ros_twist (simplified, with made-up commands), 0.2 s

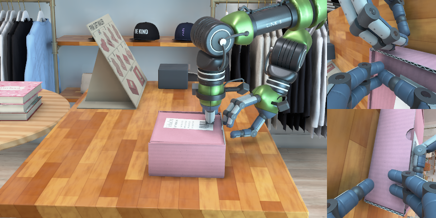R 237 238 48, 58 65 -49, 33 37 87, 20, tips 0 -19 145, 12 18 147, -12 18 146. L 287 270 89, 23 -72 -66, -20 63 -75, 0, tips 0 4 143, 12 -5 146, -12 -5 146. Base. Camera -69 1387 422, 38 -89 -27, -92 -40 0

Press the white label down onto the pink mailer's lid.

right_twist: {linear: {x: 0.001, y: 0.002, z: -0.001}, angular: {x: 0.00, y: 0.00, z: 0.00}}
right_gripper: {position: 0.020}
right_thumb: {thumb_x: 0.000, thumb_y: 0.000, thumb_z: 0.000}
right_index: {index_x: 0.000, index_y: 0.000, index_z: 0.000}
right_middle: {middle_x: 0.000, middle_y: 0.000, middle_z: 0.000}
left_twist: {linear: {x: 0.019, y: -0.053, z: -0.021}, angular: {x: 0.00, y: 0.00, z: 0.00}}
left_gripper: {position: 0.000}
left_thumb: {thumb_x: 0.000, thumb_y: 0.000, thumb_z: 0.000}
left_index: {index_x: 0.000, index_y: 0.000, index_z: 0.000}
left_middle: {middle_x: 0.000, middle_y: 0.000, middle_z: 0.000}
cmd_vel: {linear: {x: 0.000, y: 0.000}, angular: {z: 0.00}}
